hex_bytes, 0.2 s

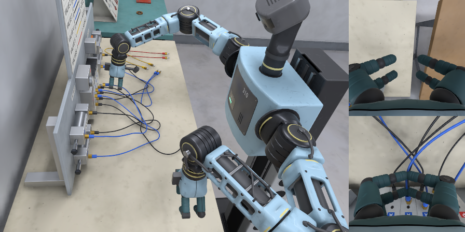R -186 763 1050, -12 99 -1, 11 0 -99, 0, tips 19 -5 108, 19 6 108, -19 5 108, -19 -5 108. L 102 652 416, 0 100 0, 12 0 -99, 35, tips 19 26 110, 19 -26 110, -19 -26 111, -19 26 110. Base. Camera 842, 7 65 76, 99 -11 0

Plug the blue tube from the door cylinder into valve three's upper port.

7A47FA810800800800FFF800800800800800800800800800800800800800800800800800800AFE800800800800800800800800800800800800800800800
